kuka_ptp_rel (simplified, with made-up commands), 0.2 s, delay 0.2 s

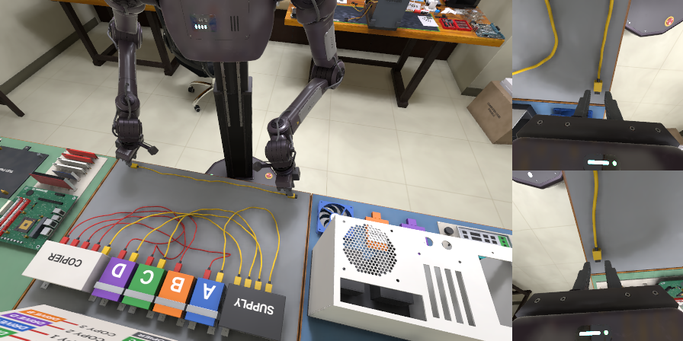R joints -43 27 2 115 -1 -80 119, 214 -389 800, -8 -38 -92, 98 -20 0, 26. L joints -11 26 -35 105 34 -88 85, 342 228 801, 6 29 -96, -98 21 0, 26. Torso joints 839. Base. Camera 782 101 1540, -58 0 -82, -1 100 1

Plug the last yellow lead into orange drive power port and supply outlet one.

R: PTP_REL {A1 0.14, A2 0.18, A3 -0.37, A4 -0.04, A5 0.17, A6 -0.09, A7 0.19}
L: PTP_REL {A1 0.00, A2 -0.08, A3 0.11, A4 -0.10, A5 -0.04, A6 0.06, A7 -0.08}
